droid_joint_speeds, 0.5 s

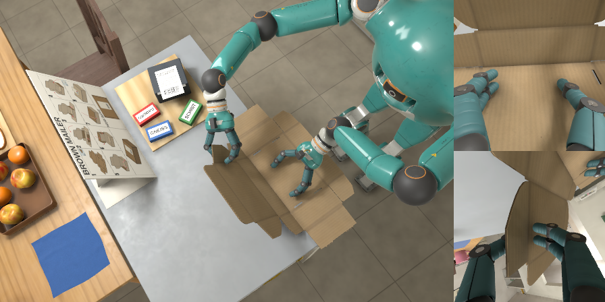R joints 92 54 -36 73 -79 59 78, 717 -99 907, 38 75 -54, -71 61 35, 12, tips 0 -16 140, 12 13 142, -12 13 142. L joints 133 41 -110 118 -141 79 28, 578 25 801, 79 1 -61, -4 -100 -7, 98, tips 0 56 146, 12 -59 147, -12 -60 147. Torso joints 326. Base. Camera 850 293 2018, -13 -34 -93, -84 54 -8

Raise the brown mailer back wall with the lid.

[-0.09, 0.24, 0.08, 0.53, -0.10, 0.11, -0.53, 0.64, 0.000, -0.051, 0.019, 0.000, 0.036, 0.009, 0.000, 0.036, 0.009, 0.01, 0.00, 0.00, 0.00, 0.01, 0.00, 0.00, 0.18, 0.000, 0.000, 0.000, 0.000, 0.000, 0.000, 0.000, -0.002, 0.000, -0.002, 0.000, 0.000, 0.000]
